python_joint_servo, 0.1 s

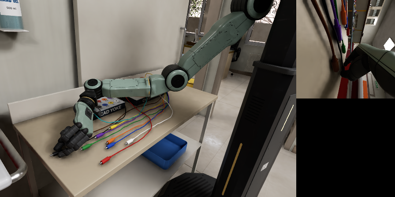R joints -68 35 51 67 -74 -150, 147 713 15, -17 80 -57, -99 -13 11, 8, tips 18 37 149, 21 75 150, 8 52 89, -13 49 80. Torso joints 608. Base. Camera -378 748 424, 76 -51 -40, -52 -85 9
arm.servo_j([-1.182, 0.609, 0.890, 1.174, -1.298, -2.620])
arm.gripper.move(0.008)
arm.move_thumb(0.018, 0.037, 0.149)
arm.move_index(0.021, 0.075, 0.150)
arm.move_middle(0.008, 0.052, 0.089)
arm.move_ring(-0.013, 0.049, 0.080)
torso.move(0.608)
base.move(0.000, 0.000, 0.000)

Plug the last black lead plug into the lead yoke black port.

arm.servo_j([-1.185, 0.625, 0.846, 1.177, -1.284, -2.640])
arm.move_thumb(0.019, 0.037, 0.149)
arm.move_middle(0.007, 0.052, 0.089)
